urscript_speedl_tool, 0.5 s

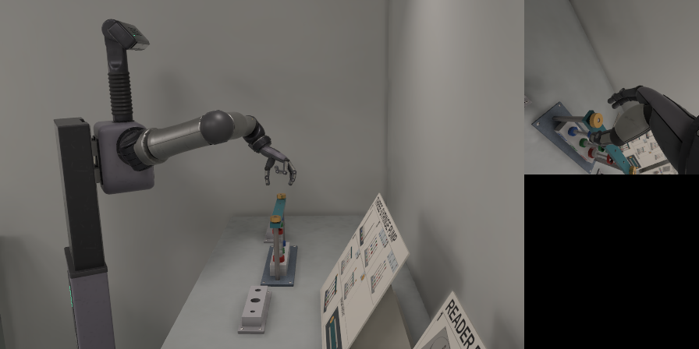R 38 381 1634, -4 96 -28, 99 1 -12, 57, tips 13 4 105, 20 74 105, 5 74 105, -8 33 55. Base. Camera 604, -1 21 98, 100 4 0

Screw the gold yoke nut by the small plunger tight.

speedl(in_tool([0.063, -0.032, -0.080, -0.26, 0.53, -0.23]), a=5)
rq_move(68)
set_thumb([0.000, 0.000, 0.000])
set_index([0.000, 0.000, 0.000])
set_middle([0.000, 0.000, 0.000])
set_ring([0.000, 0.000, 0.000])
set_base([0.000, 0.000, 0.000])
